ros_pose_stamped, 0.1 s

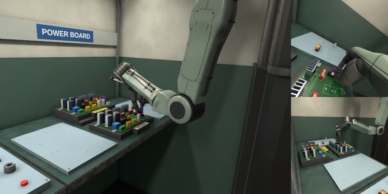R 400 -344 64, 2 -18 -98, -41 -90 16, 5, tips 19 38 149, 21 73 151, 8 52 84, -13 50 77. Camera 93 596 370, 27 -93 -24, -96 -29 4
pose: {position: {x: 0.4002, y: -0.3443, z: 0.0644}, orientation: {x: 0.974, y: -0.209, z: 0.029, w: 0.086}}
gripper: {position: 0.0054}
thumb: {thumb_x: 0.0192, thumb_y: 0.0379, thumb_z: 0.1489}
index: {index_x: 0.0212, index_y: 0.0730, index_z: 0.1506}
middle: {middle_x: 0.0080, middle_y: 0.0520, middle_z: 0.0838}
ring: {ring_x: -0.0133, ring_y: 0.0497, ring_z: 0.0768}

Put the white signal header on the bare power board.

pose: {position: {x: 0.3976, y: -0.3498, z: 0.0913}, orientation: {x: 0.974, y: -0.209, z: 0.029, w: 0.086}}
gripper: {position: 0.0027}
thumb: {thumb_x: 0.0192, thumb_y: 0.0396, thumb_z: 0.1492}
index: {index_x: 0.0211, index_y: 0.0722, index_z: 0.1506}
middle: {middle_x: 0.0079, middle_y: 0.0508, middle_z: 0.0872}
ring: {ring_x: -0.0134, ring_y: 0.0484, ring_z: 0.0794}
